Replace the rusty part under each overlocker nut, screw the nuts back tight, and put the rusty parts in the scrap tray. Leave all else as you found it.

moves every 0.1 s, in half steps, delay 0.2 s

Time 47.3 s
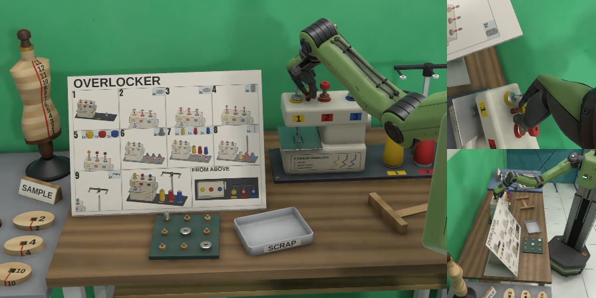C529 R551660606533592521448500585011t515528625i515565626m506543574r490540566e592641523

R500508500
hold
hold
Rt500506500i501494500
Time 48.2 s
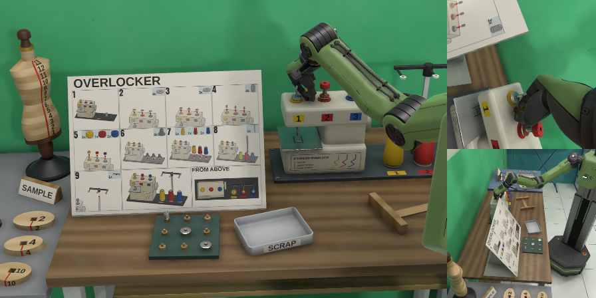C529 R551662606533592521448499585003t515534625i516560626m506543574r490540566e592642523

Rt501505498i501493497m500500499
Rt501510496i502489495m500500497r500500497
hold
Ri501491497m500500497r500500497
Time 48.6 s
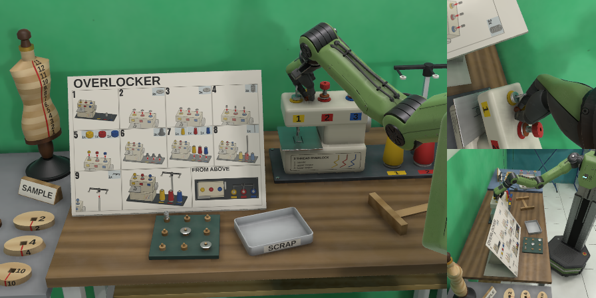C529 R551662606533592521448499585001t515535625i516558626m506543574r490540566e592642523

Rm500500497r500500497
Rm500500497
hold
Rt502509497m500500497r500500497
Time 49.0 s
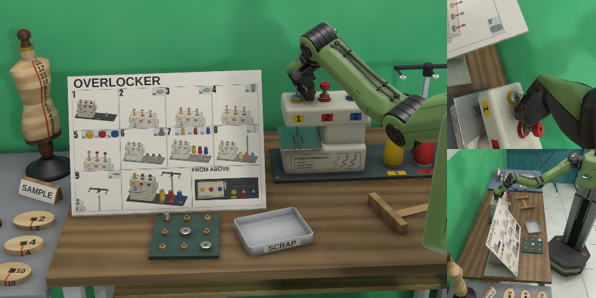C529 R551662606533592521448499585000t514536624i516557625m506544570r490540562e592642523

hold
hold
Rm500500497r500501498
hold
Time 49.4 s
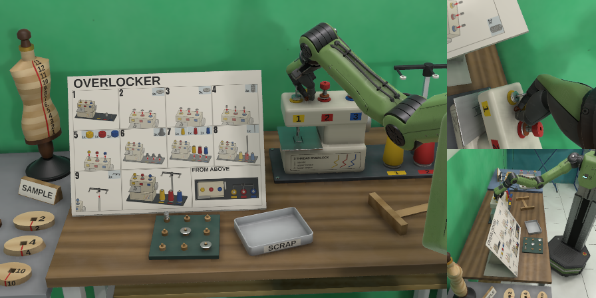C529 R551662606533592521448500585000t514536624i516557626m507544567r490540559e592642523

hold
R498498500498502500500m500501498r500501499
R498494500498504502500
R500488502498508504500
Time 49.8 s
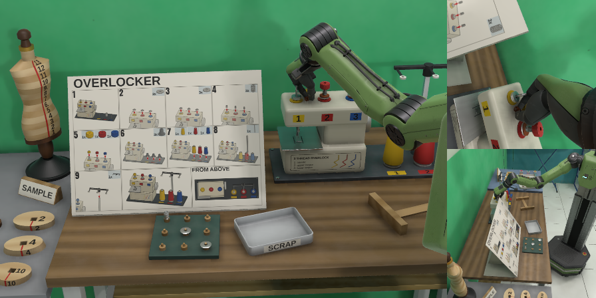C529 R551662606533592521448500585000t514537624i516557626m507544564r490541557e592642523

R502484502496512508500t502505499i501495499r500501500
R502478502493520512500t500502500i500498499m500500501
R502472502493526518500t500503500i500497499r500500501
R502470502493530520500t500498501i500501501m500499511r500497510
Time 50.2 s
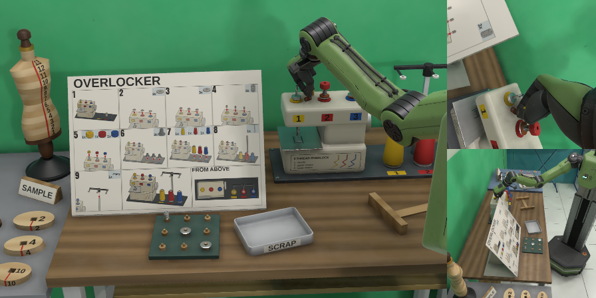C529 R551660606531594516453500588000t516542623i517552624m507545563r490543556e591640523

R502476500495524516500t500501501i500499501
R502486500498514508500
R500496500t500503501i500497500
R500500500500500500500t501503499i501496499r500501500
